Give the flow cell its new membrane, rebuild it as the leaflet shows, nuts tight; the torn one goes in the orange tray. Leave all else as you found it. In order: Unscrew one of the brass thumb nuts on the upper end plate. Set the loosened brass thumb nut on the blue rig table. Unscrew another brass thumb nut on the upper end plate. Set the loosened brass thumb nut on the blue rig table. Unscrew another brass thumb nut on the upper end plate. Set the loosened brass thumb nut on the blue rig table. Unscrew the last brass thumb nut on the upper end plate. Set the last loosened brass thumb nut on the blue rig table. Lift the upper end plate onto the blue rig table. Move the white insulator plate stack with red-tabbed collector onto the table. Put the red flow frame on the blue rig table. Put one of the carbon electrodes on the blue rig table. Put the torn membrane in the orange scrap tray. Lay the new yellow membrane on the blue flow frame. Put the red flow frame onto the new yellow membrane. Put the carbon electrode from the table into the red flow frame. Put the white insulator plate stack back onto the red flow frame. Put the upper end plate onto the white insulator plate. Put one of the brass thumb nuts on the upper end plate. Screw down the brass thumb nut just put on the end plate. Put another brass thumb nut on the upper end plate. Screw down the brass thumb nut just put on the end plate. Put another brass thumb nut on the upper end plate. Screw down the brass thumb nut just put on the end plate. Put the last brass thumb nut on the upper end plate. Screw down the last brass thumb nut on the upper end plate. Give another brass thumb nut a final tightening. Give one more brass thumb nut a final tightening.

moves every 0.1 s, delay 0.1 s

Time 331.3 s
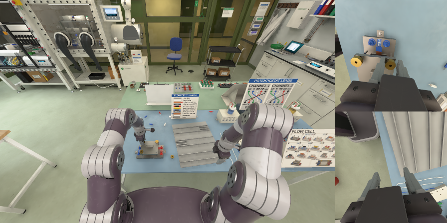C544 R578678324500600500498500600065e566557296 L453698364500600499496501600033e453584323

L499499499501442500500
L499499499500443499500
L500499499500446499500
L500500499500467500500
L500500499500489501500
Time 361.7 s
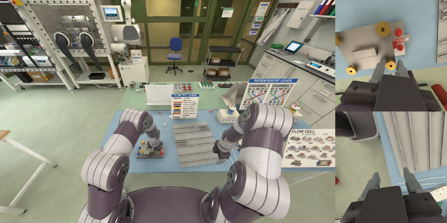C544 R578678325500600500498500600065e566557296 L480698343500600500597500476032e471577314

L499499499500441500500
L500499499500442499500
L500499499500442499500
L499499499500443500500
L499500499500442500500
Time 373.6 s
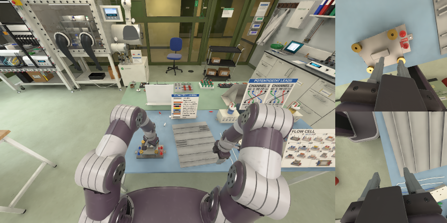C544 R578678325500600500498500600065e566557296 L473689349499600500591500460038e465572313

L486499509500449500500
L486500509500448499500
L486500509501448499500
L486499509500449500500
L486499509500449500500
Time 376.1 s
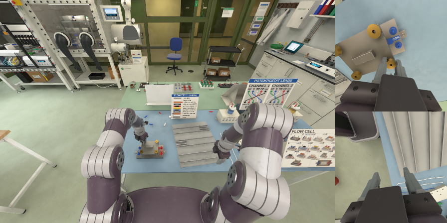C544 R578678324500600500498500600065e566557296 L453697364500600500422501563024e453584323

L499499499500538500500
L499499499500525500500
L499499499500520501500
L499499499500518501500
L499499499500518500500
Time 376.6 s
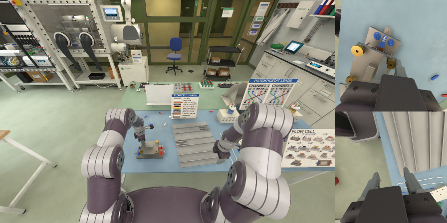C544 R578678324500600500498500600065e566557296 L453697364500600499476501597024e453584323

L499499499500518500500
L499499499500518500500
L499499499500518500500
L499499499500518500500
L499499499500518500500
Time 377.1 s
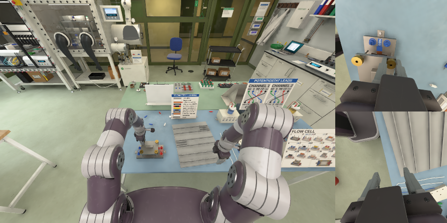C544 R578678324500600500498500600065e566557296 L453697364500600499510501600024e453584323

L499499499500518500500
L499499499500518500500
L499499499500518500500
L499499499500518500500
L499499499500518500500
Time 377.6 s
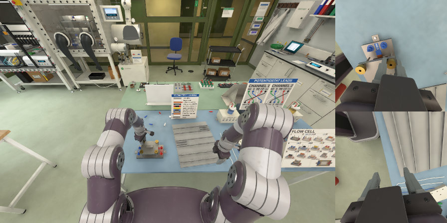C544 R578678324500600500498500600065e566557296 L453697364500600499542501591024e453584322

L499499499500519500500
L499499499500518500500
L499499499500518500500
L499499499500518500500
L499499499500518500500
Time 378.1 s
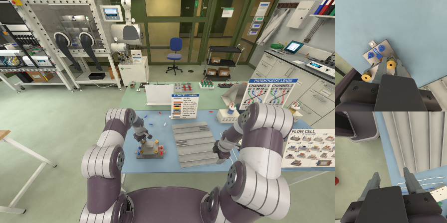C544 R578678324500600500498500600065e566557296 L453697364500600499570501571024e453584322

L499499499500518500500
L499499499500519500500
L499499499501518500500
L499499500501520500500
L499499499500534501500
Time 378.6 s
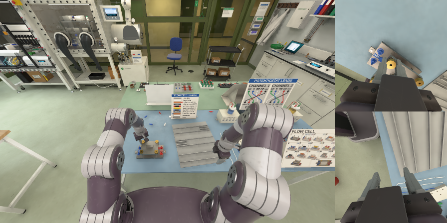C544 R578678324500600500498500600065e566557296 L453697364500600500590500544024e453583322

L499499499500547501500
L499499499500552501500
L499499499500551501500
L499499499500540501500
L500499499500500500500
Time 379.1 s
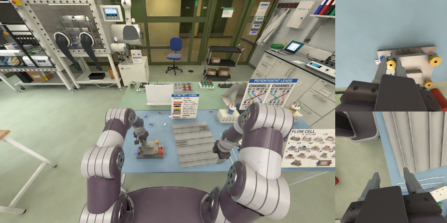C544 R578678324500600500498500600065e566557296 L453697364500600500593500464024e453583322

hold
hold
hold
hold
L499499499500503500500
L499499499500522500500
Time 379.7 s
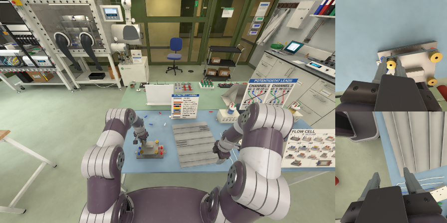C544 R578678324500600500498500600065e566557296 L453697364500600500593500463024e453583322

L500499499500544500500
L500499499500553500500
L500499499500554500500
L500499499500554500500
L499499499501552500500
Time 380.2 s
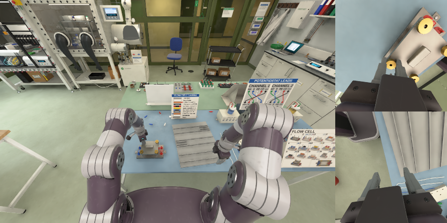C544 R578678324500600500498500600065e566557296 L453697364500600499534499406025e453583322

L499499499501531500500
L500499499500512500500
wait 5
L501499498
hold
hold
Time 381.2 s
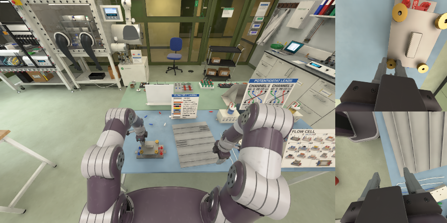C544 R578678324500600500498500600065e566557296 L454697364501600500497500400025e453583322

L500499499500500500500
hold
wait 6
L500499499500500500511
L501499498
hold
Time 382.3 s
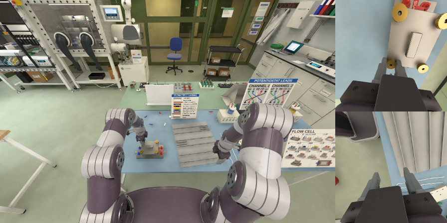C544 R578678324500600500498500600065e566557296 L453697364500600499497499400035e453584322

L500498499
hold
hold
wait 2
L500496499501483500500
L500492499501465500500
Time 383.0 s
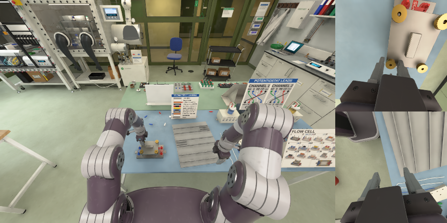C544 R578678324500600500498500600065e566557296 L454697364500600499497499400036e453583322

L499490499500460500500
L499489498500460500500
L500487495500465500500
L500485491500468500500
L499488490500462500500
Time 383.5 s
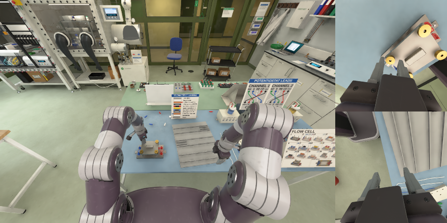C544 R578678324500600500498500600065e566557296 L454692363500600500562501421036e453579320

L499494490500454499500
L500498489500450499500
L500500488499449499503
L500499488499450499500
L499499488500450500500
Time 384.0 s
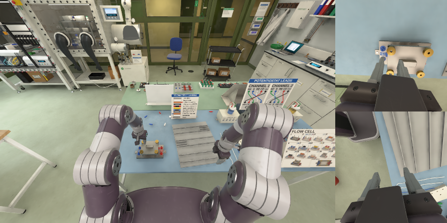C544 R578678325500600500498500600065e566557296 L454689358500600500600500497039e453574317

L499500488500450500500
L500500487500450500500
L500500487500449500500
L500499488500449499500
L500500487500450499500
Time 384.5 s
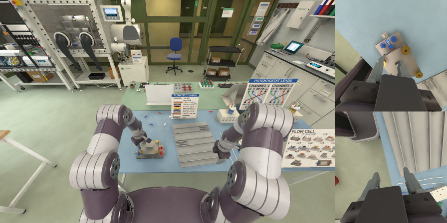C544 R578678325500600500498500600065e566557296 L453689351499600500559500581039e453572314

L499500488500450500500
L499500489500449500500
L500502490500451500500
L500508490500460499500
L500512491500468499500
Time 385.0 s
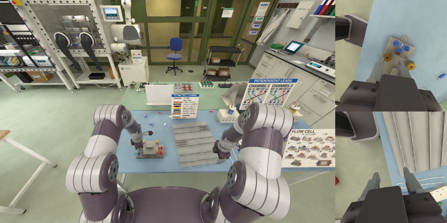C544 R578678325500600500498500600065e566557297 L453690345500600500467500594039e453571312

L500511494500467500500
L499509498500463500500
L499509499501461500500
L500508499500464500500
L500503499500478500500
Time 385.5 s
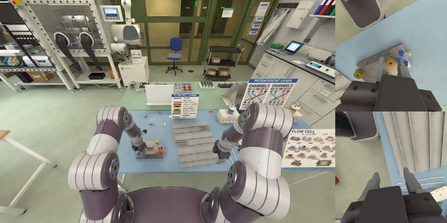C544 R578678325500600500498500600065e566557296 L453696343500600500414500551039e453575314

L500500499
hold
hold
L500500499500523500461
L500500499500545500500
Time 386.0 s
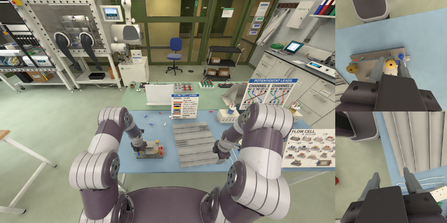C544 R578678325500600500498500600065e566557297 L454697343500600500406500534039e453575315

L500500499500552500500
L500499499500553500500
L500499499500553500500
L499499499501552500500
L499499499501552500500
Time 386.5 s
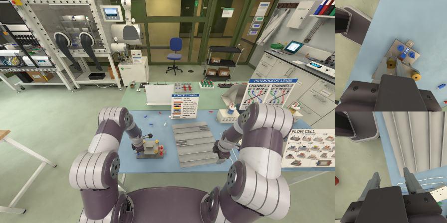C544 R578678325500600500498500600065e566557297 L454697343500600499473501596024e453576315

L499499499500554501500
L499499499500553501500
L499499499500553500500
L500499499500554500500
L500499500500553500500
